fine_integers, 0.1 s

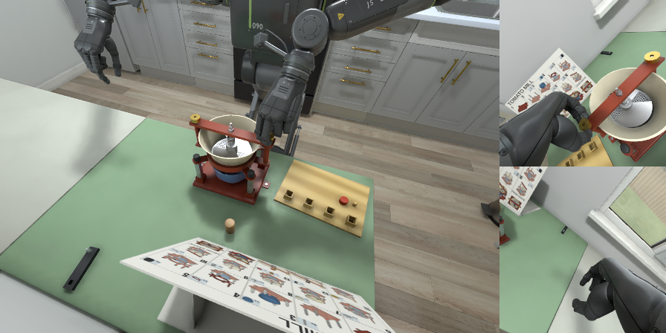R 413 -373 231, 0 0 -100, 100 -1 0, 16, tips 15 25 124, 15 69 125, 7 44 74, -10 40 66, -21 39 60. L 465 115 203, 0 0 -100, -98 22 0, 17, tips 16 -31 124, 23 -64 125, 5 -62 125, -10 -41 58, -21 -40 53. Base. Camera 866 191 562, -62 -19 -76, -32 95 3
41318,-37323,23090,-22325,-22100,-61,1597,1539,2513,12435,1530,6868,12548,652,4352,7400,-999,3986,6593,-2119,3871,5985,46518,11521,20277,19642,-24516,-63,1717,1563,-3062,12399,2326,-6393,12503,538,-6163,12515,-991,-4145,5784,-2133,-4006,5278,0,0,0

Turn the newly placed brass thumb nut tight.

41320,-37321,23094,-22333,-22101,-70,1609,1525,2526,12434,1570,6850,12530,646,4371,7352,-1004,3985,6578,-2091,3864,5990,46481,11498,20286,14818,-27690,-98,251,1578,-4563,11896,2229,-5676,12300,543,-5400,12202,-996,-4205,5653,-2109,-4051,5170,-6,-7,-1
